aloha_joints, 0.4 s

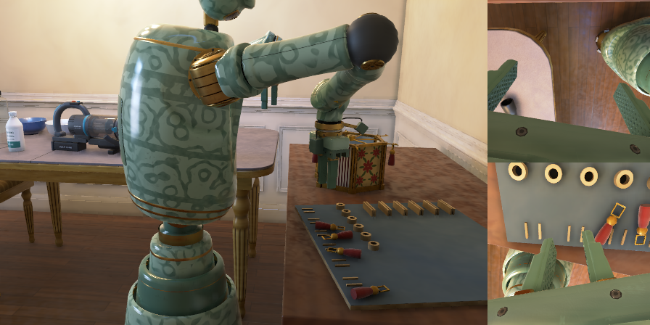R joints 121 40 -125 134 106 -75 99, 363 -163 114, 2 2 -100, 21 -98 -1, 31. L joints 21 86 8 130 150 -135 62, 341 392 241, 1 -1 -100, -50 -87 0, 110. Torso joints 276. Base. Camera -28 -1171 435, 17 95 -25, 98 -17 1
[0.362, 1.496, 0.141, 2.268, 2.610, -2.361, 1.083, 1.00, 2.107, 0.703, -2.173, 2.338, 1.858, -1.305, 1.734, 0.28, 0.276, 0.000, 0.000, 0.000]

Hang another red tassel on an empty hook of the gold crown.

[0.358, 1.497, 0.146, 2.268, 2.612, -2.364, 1.085, 1.00, 2.067, 1.095, -2.188, 2.218, 2.105, -1.586, 1.338, 0.28, 0.275, 0.000, 0.000, 0.000]
